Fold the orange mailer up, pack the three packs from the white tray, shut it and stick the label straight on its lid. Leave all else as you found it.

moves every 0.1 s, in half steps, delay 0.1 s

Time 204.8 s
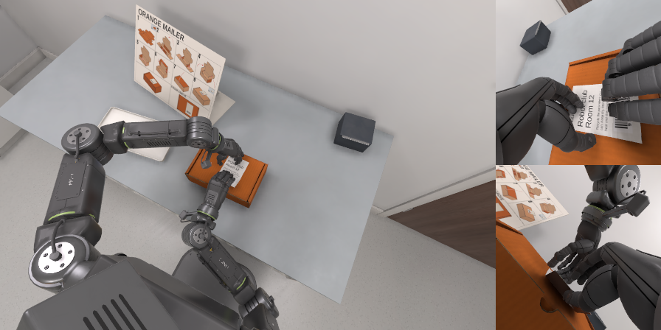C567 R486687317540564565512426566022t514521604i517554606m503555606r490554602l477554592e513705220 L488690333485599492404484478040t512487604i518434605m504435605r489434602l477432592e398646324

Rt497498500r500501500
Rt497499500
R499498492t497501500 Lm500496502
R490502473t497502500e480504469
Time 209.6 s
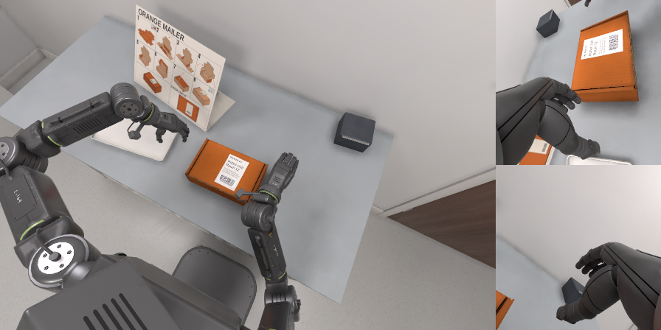C567 R531676324533574558537433564060t512503605i518576605m503576605r490576602l477577591e530702224 L443675346484598491404482479060t512497604i518424605m503424606r489424602l477423591e365635308

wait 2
L543504491t500496500i499503500m500503500r500503500l500503501
L587506484t500495500i499505500m500505500r500505500l500505501
L627510477t500498500i500501500m501500500l500504501e584514562
L641512474t501487499i500506500m500503499e597516564
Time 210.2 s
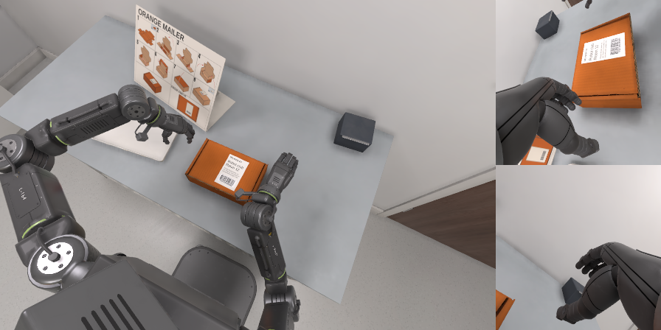C567 R531676324533574558537433564060t512503605i518576605m503576605r490576602l477577591e530702224 L452676345484598491404482479053t512494604i517428605m503428606r489428602l478429593e371637313

L644512472t500498500i500502500m500502500l499498499e604510561
L642514472t501489500i500506500m500504500l499497499
L636524469t500504500i500499500m500501500
L624536465t500504500
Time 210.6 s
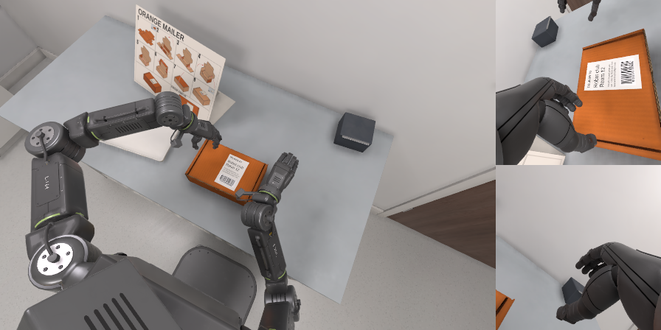C567 R531676324533574558537433564060t512503605i518576605m503576605r490576602l477577591e529702224 L475679341484598491404482479042t513486604i518432605m503430605r489429602l478430593e388638322

L596546469
L566550475
L537552483
L519548489
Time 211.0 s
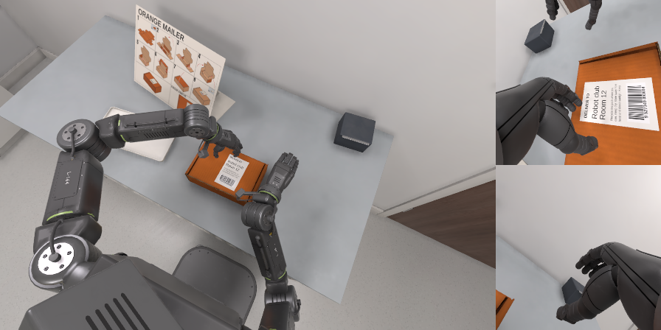C567 R531676324533574558537433564060t512503605i518576605m503576605r490576602l477577591e530702224 L488686337484598491404482479050t513492604i518429605m503429605r489429602l478430593e399643324

L508536493
hold
hold
hold
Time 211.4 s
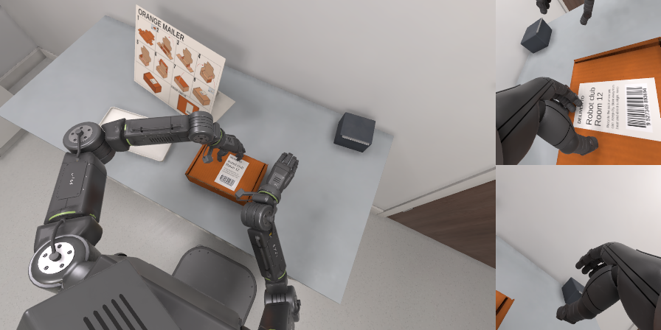C567 R531675324533574558537433564060t512503605i518576605m503576605r490576602l477577591e530702224 L489690336485598491404483479048t513492604i517430605m503431604r489429602l478430593e399645324

Lm500498501
Lm500497501
hold
Li501498500
L486484501t500505500i501493500m501491501r500496500l499494498
L466442506t500510500i501486500m501483501r500490500l499489496
L429418515i500486499m501482500r500491500
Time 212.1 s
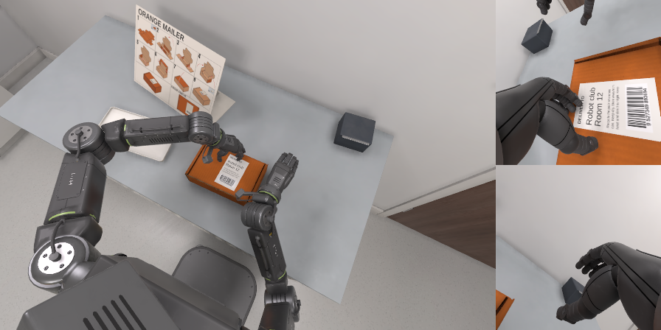C567 R531676324533574558537433564060t512503605i518576605m503576605r490576602l477577591e530702224 L488689336485598491404483479054t513494604i518427605m504427605r489427602l477429593e398644324

L387422522i500494500m500493500
L353448526i499501500m499502500e379466456
L336468529m499505500e372470443
L330476532
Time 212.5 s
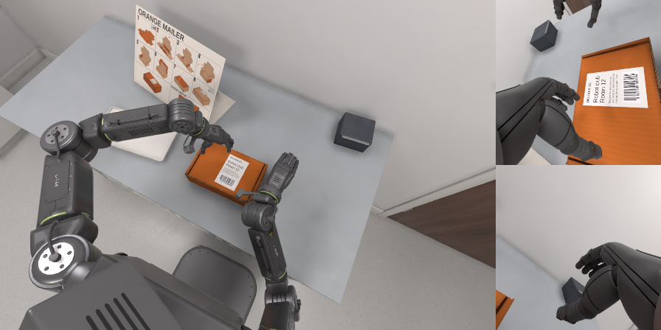C567 R531676324533574558537433564060t512503605i518576605m503576605r490576602l477577591e530702224 L471679340485598492404483479071t513502604i518418605m504417606r489419602l477422590e382638319

L328480532
L355484526
L405488517
hold
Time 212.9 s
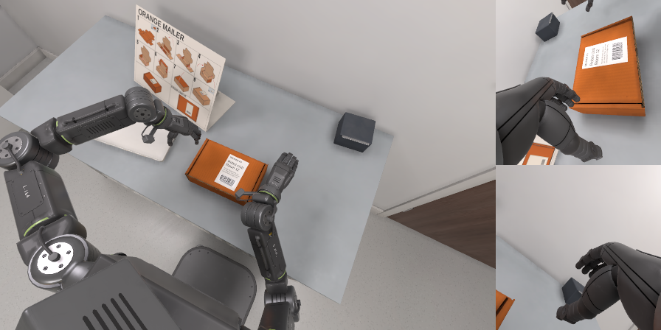C567 R531676324533574558537433564060t512503605i518576605m503576605r490576602l477577591e530702224 L446676345485598491404483479070t513502604i517419605m503419605r489419602l477422590e366635309

L484496501
hold
hold
hold
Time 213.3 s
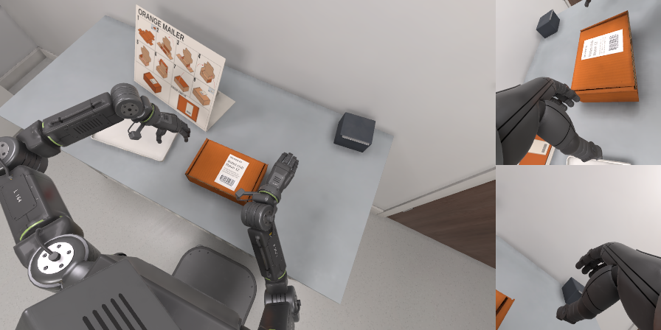C567 R531676324533574558537433564060t512503605i518576605m503576605r490576602l477577591e530702224 L443676346484598491404483479070t513502604i517419605m503419605r489419602l477422590e365635308

hold
hold
hold
hold
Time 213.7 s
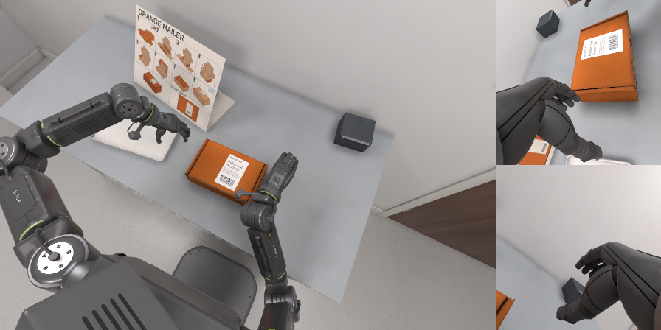C567 R531676324533574558537433564060t512503605i518576605m503576605r490576602l477577591e530702224 L443675346484598491404482479070t513502604i517419605m503419605r489419602l477422590e365635308

hold
hold
hold
hold
